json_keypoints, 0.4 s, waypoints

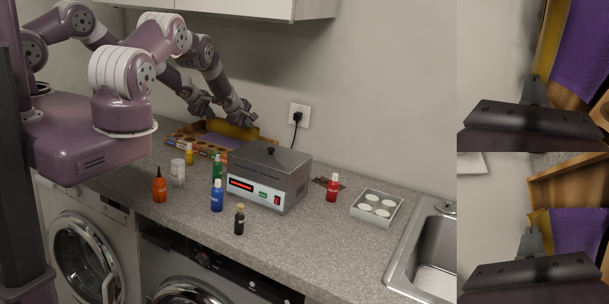R 735 -82 109, 75 -1 -66, -66 0 -75, 2. L 733 97 107, 75 1 -66, -66 1 -75, 2. Base. Camera -429 -779 579, 76 51 -40, 57 -82 5
{"right": {"points": [644.9, -80.5, 188.6, 742.4, -82.2, 117.8, 727.6, -82.3, 100.9]}, "left": {"points": [643.2, 96.5, 186.9, 725.7, 97.2, 99.0, 740.5, 97.1, 115.9]}, "base": [0.0, 0.0, 0.000]}

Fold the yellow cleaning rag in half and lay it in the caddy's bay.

{"right": {"points": [624.8, -81.0, 172.4, 719.4, -83.1, 97.8, 705.4, -83.1, 82.9]}, "left": {"points": [623.1, 98.3, 171.0, 703.2, 98.8, 81.1, 717.2, 98.7, 95.8]}, "base": [0.0, 0.2, 0.000]}
